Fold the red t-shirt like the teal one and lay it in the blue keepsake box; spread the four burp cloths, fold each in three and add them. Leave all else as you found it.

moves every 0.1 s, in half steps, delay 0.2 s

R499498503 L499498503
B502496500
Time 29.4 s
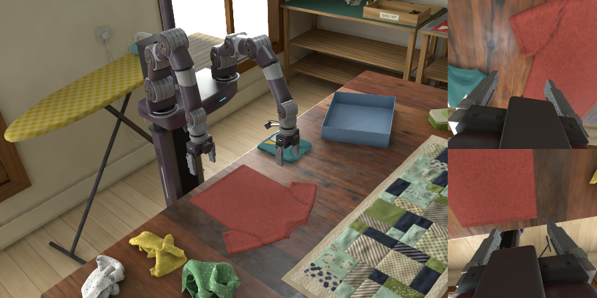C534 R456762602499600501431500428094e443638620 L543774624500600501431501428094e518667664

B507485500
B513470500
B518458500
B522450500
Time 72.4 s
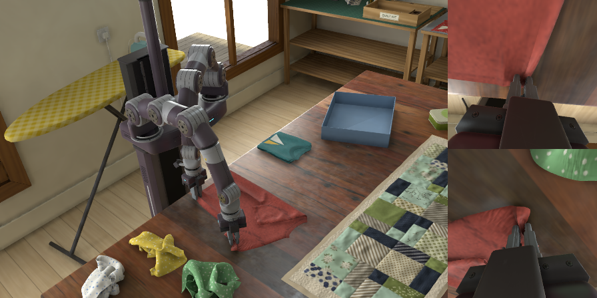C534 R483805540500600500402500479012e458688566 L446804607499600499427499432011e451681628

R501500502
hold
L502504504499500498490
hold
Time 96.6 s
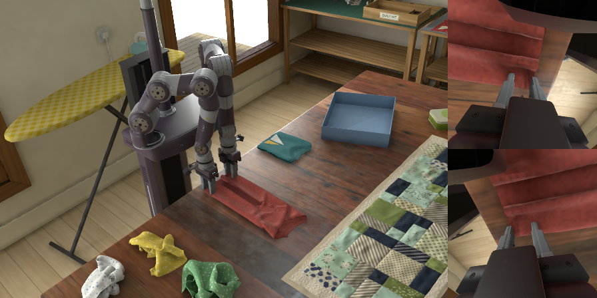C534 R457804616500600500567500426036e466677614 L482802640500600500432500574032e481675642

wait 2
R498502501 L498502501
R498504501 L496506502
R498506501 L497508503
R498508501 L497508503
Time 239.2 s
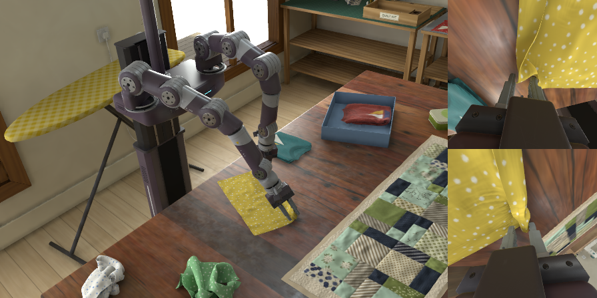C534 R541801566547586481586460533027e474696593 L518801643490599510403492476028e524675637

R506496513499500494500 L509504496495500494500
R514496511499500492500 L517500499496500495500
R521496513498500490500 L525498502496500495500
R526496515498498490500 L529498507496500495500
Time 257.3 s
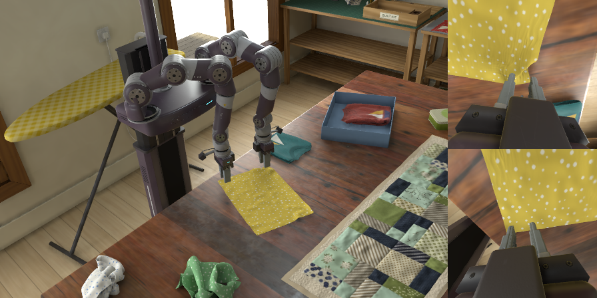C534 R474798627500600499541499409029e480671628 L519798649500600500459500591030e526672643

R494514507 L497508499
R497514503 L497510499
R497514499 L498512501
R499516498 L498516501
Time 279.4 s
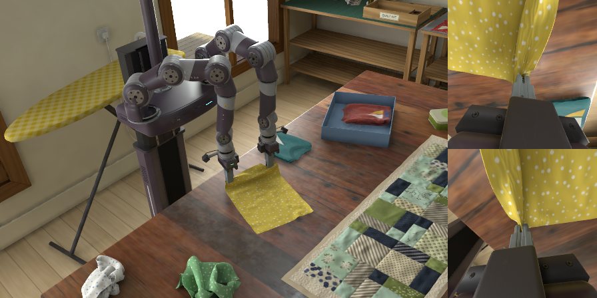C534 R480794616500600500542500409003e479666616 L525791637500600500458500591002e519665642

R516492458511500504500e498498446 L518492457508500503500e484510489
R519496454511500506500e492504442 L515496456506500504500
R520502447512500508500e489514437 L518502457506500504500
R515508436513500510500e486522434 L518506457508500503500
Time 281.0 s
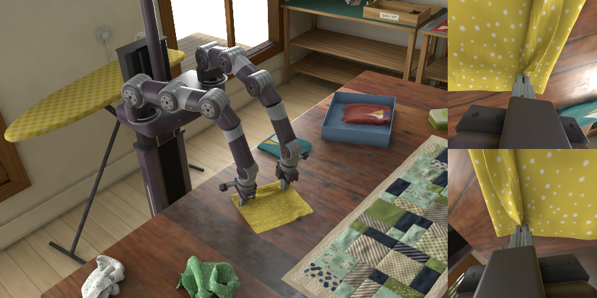C534 R492803590486594530539533414003e475684585 L538801609490597521459476588002e516690630

hold
hold
hold
hold
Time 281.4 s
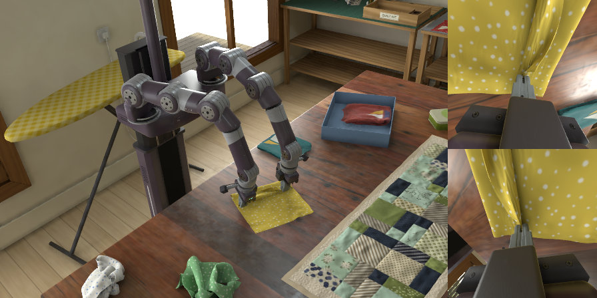C534 R492804590486594531539534415003e475685585 L537802609490597522459476588002e516692630

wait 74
R500500500493500494506 L500500500495500498506
R500502500485500487513 L501502497489500494513
R500500500482500484500 L501500497486500493500
R501498497481500482507 L501498497483500492507
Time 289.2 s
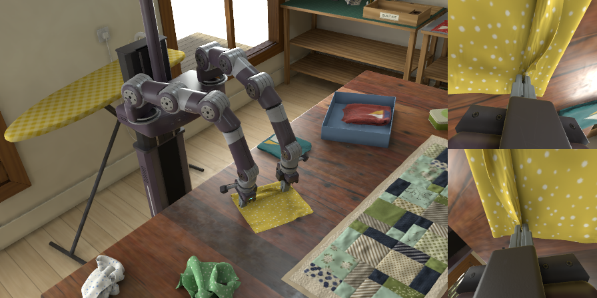C534 R492804589487595529540532414008e475684585 L538802609490597520459477588007e516691630

R502498495482502484500 L502498495478500490500
R503498492484502483507 L503498492475500489507
R506498489484502483500 L504496489475500487500
R504498485483502486500 L506496489475500489500
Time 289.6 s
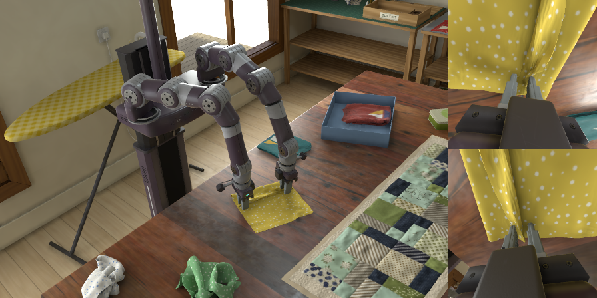C534 R493804588500599515542514410030e476679587 L538803608497600506458494591030e517685632

R502498484 L507496486481500491500
R502498484494500496504 L507496486486500493504
R504500480 L507498481489500494500
R508500479 L510498478491500495500
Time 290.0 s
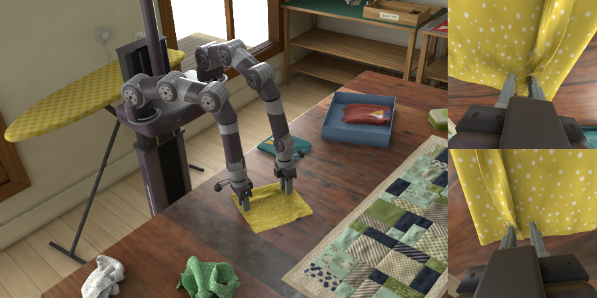C534 R494804586508599506542502409030e475678588 L539803605504600491458510590029e517683633

R510500478 L509496476491500495500
R509498476 L511496475491500495500
R510498474497500499500 L511498475494500496500
R509498472497500499503 L510498474497500497503
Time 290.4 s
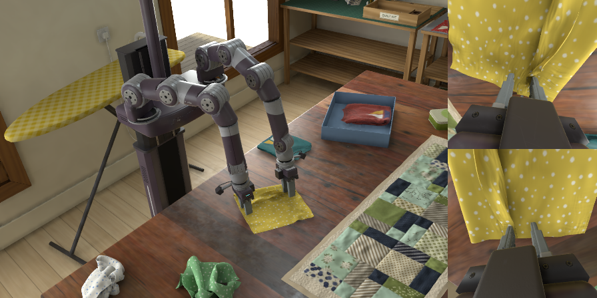C534 R496804580509599505542501409034e475679585 L542802600508598483459518589033e517684634

R511496471 L509498472
R511494471 L512494468498500501500
R510484474 L511486471503500503500
R510472474500500500503 L512474473506500504503
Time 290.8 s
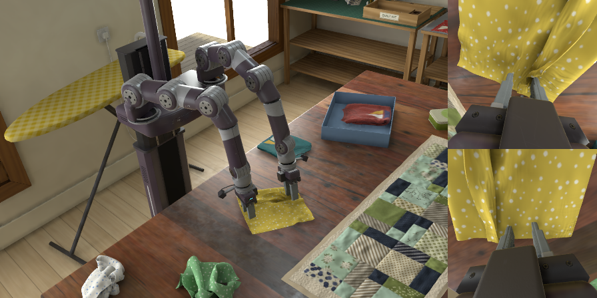C534 R499804575509599504542500409037e474680583 L544802595509598481459521589036e516686632

R509456476 L511456475509500505500
R508446479 L507448477511500504500
R505462487 L504462485
R500484496 L500484496503500501500
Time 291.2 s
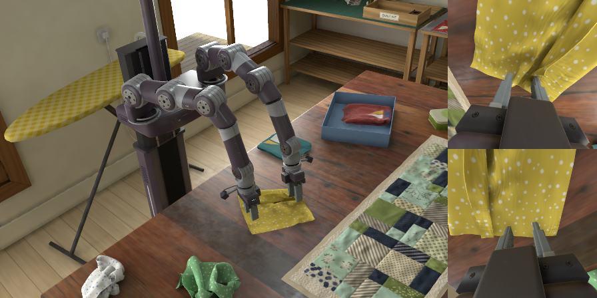C534 R502798569509599504542500409040e472674580 L547796588506599486459515590039e516684630

hold
hold
hold
hold
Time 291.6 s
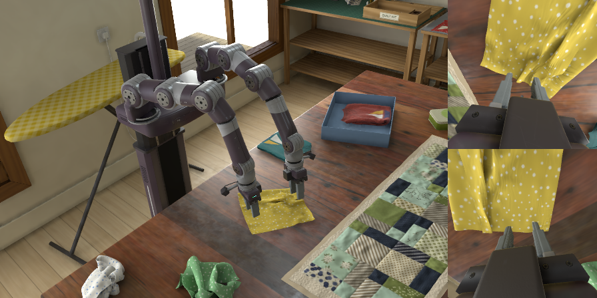C534 R502794567509599504542500409040e472673580 L548792587506599489458513590039e516683630

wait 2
R500498500499502498500
R503498497500504496500
R505500491499506494500
R506500484499510492500
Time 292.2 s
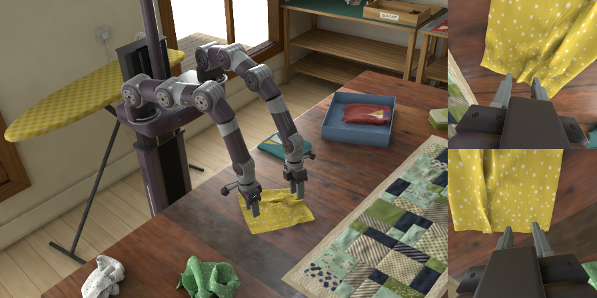C534 R502794567510599504541500409040e471673580 L548793587505599489458513590039e516683630

R509498476500516489500
R511498466497520488500
R509500457494522487500
R502500446492526486500
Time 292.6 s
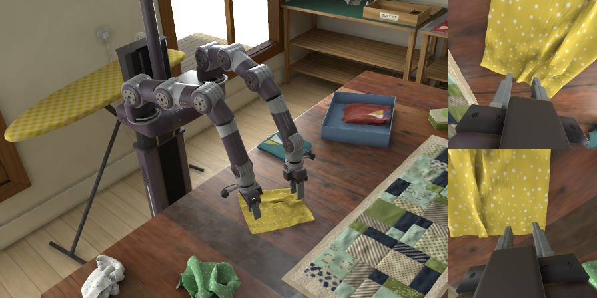C534 R505794563516599503533497406040e470674577 L548793587505599489458513590039e516683630

R496498436490530487500
R483498427487532490500
R469502422486536493500
R456504421486538498500
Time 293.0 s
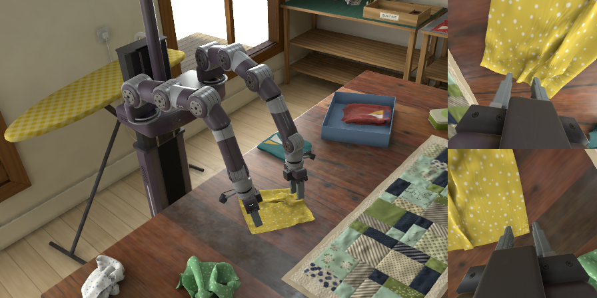C534 R505795551525597492513489401040e466675572 L548793587505599489458513590039e516683630

R438506425488540503500
R424508433491542509500
R414510444495544513500
R422508463497534519500
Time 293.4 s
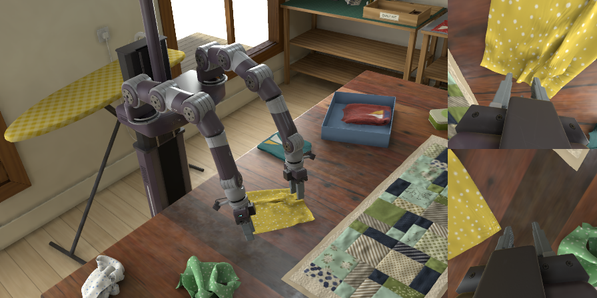C534 R495796534521595478486480403040e461677566 L548793587505599489458513590039e516683630

R468500492499508522500
R513488520500484524500
R538480540504472523500e526502539
R541482552510470517500e525502537
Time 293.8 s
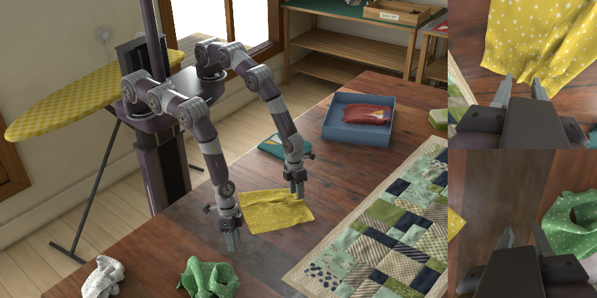C534 R485797528505596473474475407040e461678566 L548793587506599489458513590039e516683630

R539486563516472512500
R542482564519472509500
R541486567520472506500
R540490565521474502500
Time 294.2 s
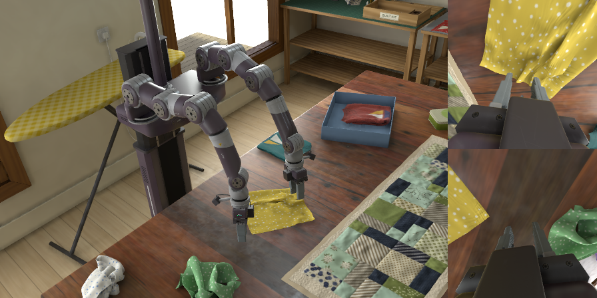C534 R494794538498598481497481402040e466677573 L548792587506599489458513590039e516683630

R538488560520476500500
R533488553516480497500
R525490541514486496500
R517494528510490498500
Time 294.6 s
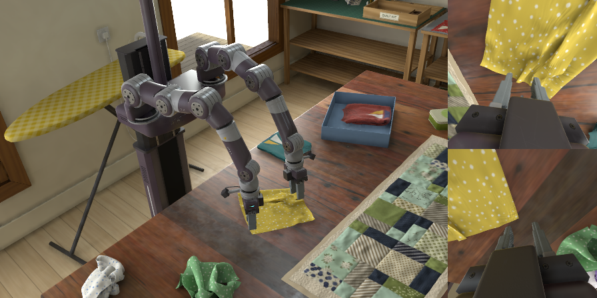C534 R502792551498600495515495401040e470676577 L548793587506599489458513590039e516683630

R508496514
R501498506502498499500
Re500502500
Re500502500
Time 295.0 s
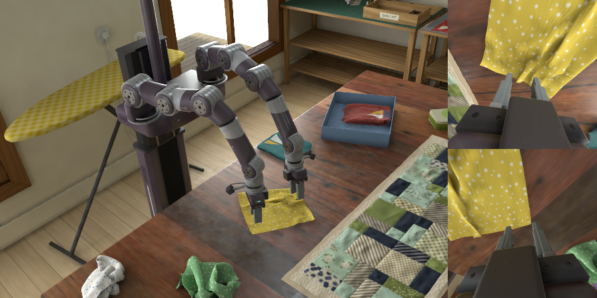C534 R505791556500600500521500402040e470676578 L548793587506599489458513590039e516683630

Re500504500
hold
hold
L499498503
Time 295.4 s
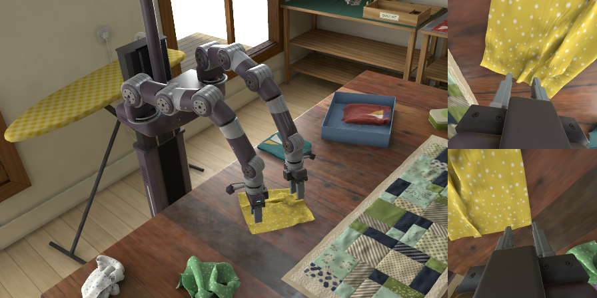C534 R505791556500600500521500402040e470676578 L548793587506599489458513590039e516683630

R502498504 L501498506 B500500498
R505498506500498500500 L502498510500498500500 B501500496
R508498512500496500500 L506498513 B501500493
R510498513500496500500 L508498518500496500500 B501500491
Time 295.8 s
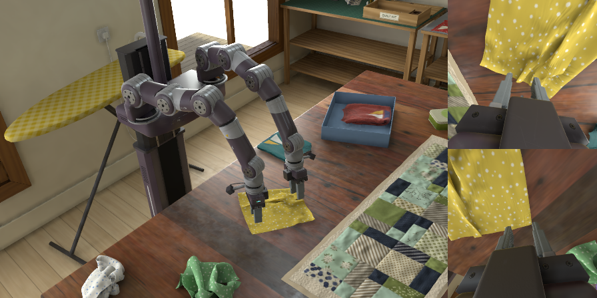C534 R505791556500600500521500402040e470676578 L548793587505599489459513590039e516683629

R514498516500496500500 L509498525500494500500 B501500489
R518498520500494500500 L511498530500494500500 B502499487
R520498524500494500500 L512498532500494500500 B502499485
R522498525499494498500 L513498534500494500500 B502499483
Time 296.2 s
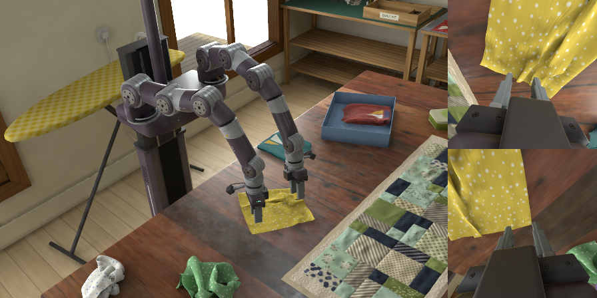C534 R505791556500600500521500402040e469677579 L548793588505599489458513590039e518682628

R523498527499492498500 L516496537500492500500 B503500481
R526498528500492500500 L517498543500492500500 B503500479
R529498531500492500500 L520498544502492499500 B503500478
R530498533500490500500 L519500546502492499500 B503499478
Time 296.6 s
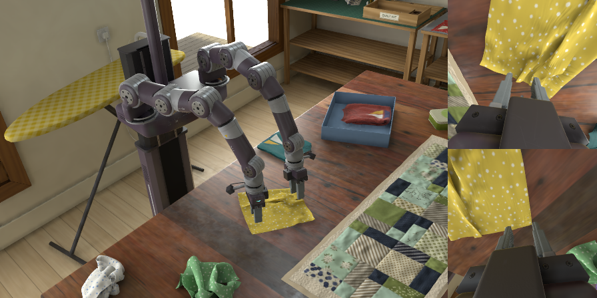C534 R505791556500600500521500402040e468678580 L548792587505599488458513590039e519679626

R528498533500490500500 L521496547500490500500 B503499477
R530498533500490500500 L519496548500490500500 B503499476
R531498534500490500500 L519498548500490500500 B503499475
R532498536501490497500 L521498547500490500500 B503499475
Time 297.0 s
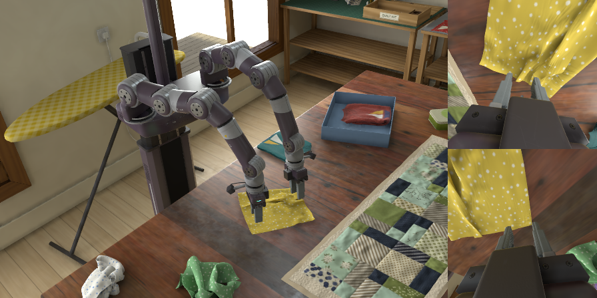C534 R505791556499600500521500402040e466680581 L548793588505599488458513590039e521677623

R531498534501490497500 L519498548502490499500 B503499476
R531498534500490500500 L519498548501490497500 B503500476
R530498533500492500500 L519498548500490500500 B503500476
R527498532500492500500 L520498546500492500500 B503500477
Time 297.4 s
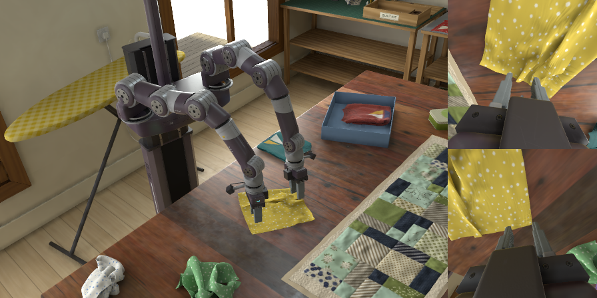C534 R505791556500600500521500402040e464682582 L548792588505599488458513590039e523674619

R526496530499492498500 L518498545500492500500 B503499479
R526498528499492498500 L515498539502492499500 B503499480
R525498526502492499500 L516496535502492499500 B503499481
R519498522502492499500 L513498534500494500500 B502500483
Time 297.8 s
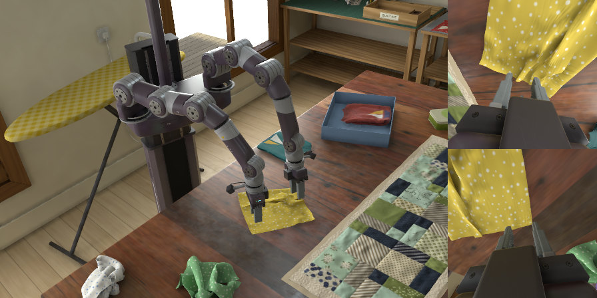C534 R505791556500600500521500402040e462684583 L548793588505599488458513590039e525673617

R518498520500494500500 L512498532500494500500 B502500485
R515498519500496500500 L510498528500494500500 B502500487
R512498517500496500500 L506498524 B502499489
R509498511499496498500 L505498515500496500500 B501499491
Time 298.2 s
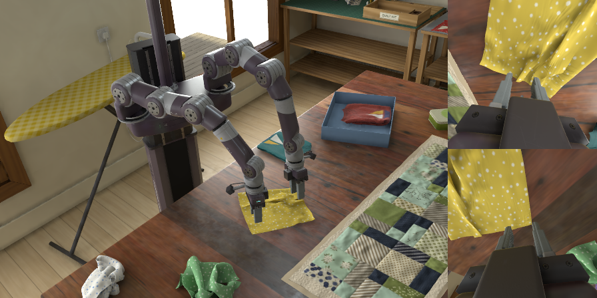C534 R505791556499600500521500402040e461686583 L548792587505599488458513590039e526672615

R504498509 L503496512 B501500493
R501496506
L501498506
hold
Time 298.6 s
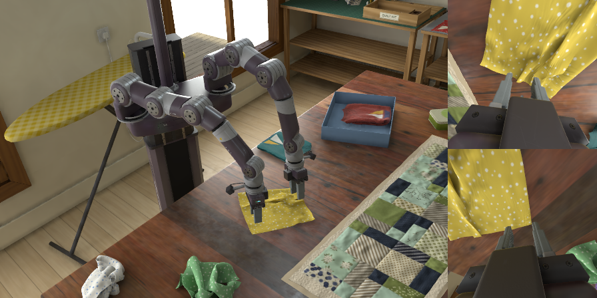C534 R505791556500600500521500402040e460687584 L548792587505599488458513590039e526672614

L496498502
hold
hold
hold
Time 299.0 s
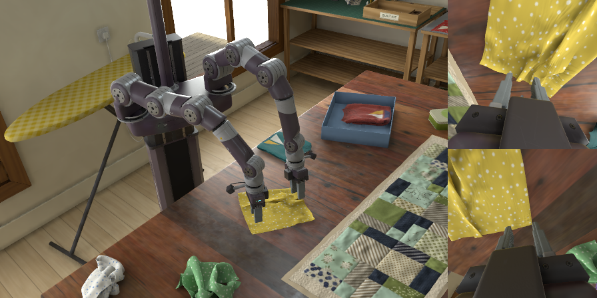C534 R505791556500600500521500402040e460687584 L548793588505599488458513590039e526672614

hold
R497512503 L508506464504508500500
R495526504 L516516427508516503500
R495534502 L520520417511520504500
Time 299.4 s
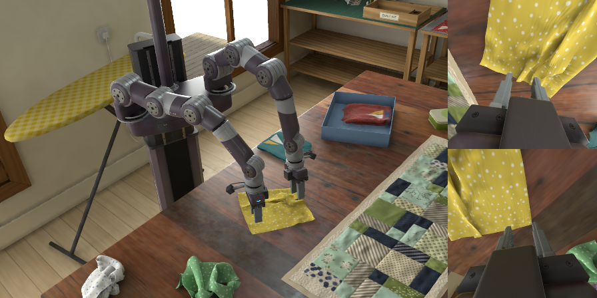C534 R505791556500600500521500402040e460687584 L549793585504599489460512591039e526673613

R496532502 L518520428510520502500
R497528503 L511518447510520502500
R497522503 L506516469510520502500
R497520503 L502516484
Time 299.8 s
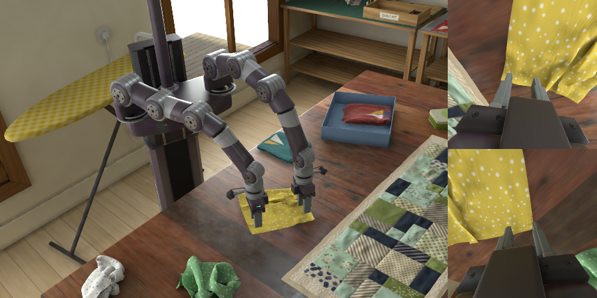C534 R505799556500600500521500402040e460695584 L553798570501600498474503596039e525687606

R496520502 L498516496
R496518502 L498516501
R496516502 L498514501
R498512501 L496514502
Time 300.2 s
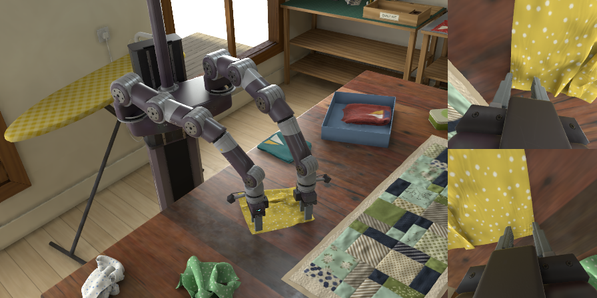C534 R505803557500600500521500402040e459701585 L554802568500600500479500598039e524694606

R496510502 L498512501
R496506502
R496502502 L496502502
hold
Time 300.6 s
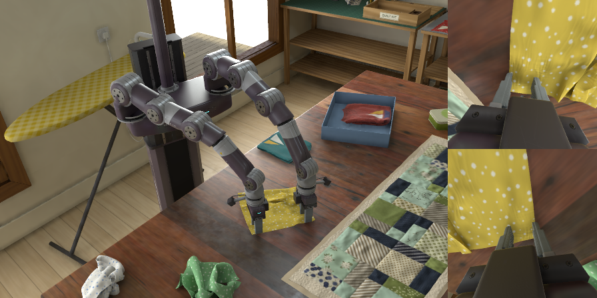C534 R505806557500600500521500402040e458705585 L554804568500600500479500598039e524697606

hold
R498500501
R498502501
hold
